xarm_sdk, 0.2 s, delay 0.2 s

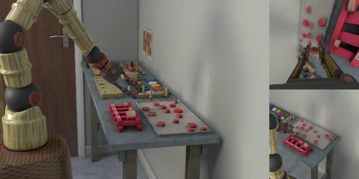R 591 161 94, 71 -15 -69, -70 -3 -72, 28. Base. Camera -275 -1408 600, 47 84 -27, 88 -48 1
arm.set_servo_cartesian([591.5, 160.9, 94.2, -133.7, -7.4, -95.0])
arm.set_gripper_position(181)
base.move(0.0, 0.0, 0.0)

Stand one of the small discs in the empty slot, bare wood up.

arm.set_servo_cartesian([553.6, 137.6, 102.8, -123.5, -46.9, -76.2])
arm.set_gripper_position(122)
base.move(-0.1, 0.0, 0.0)
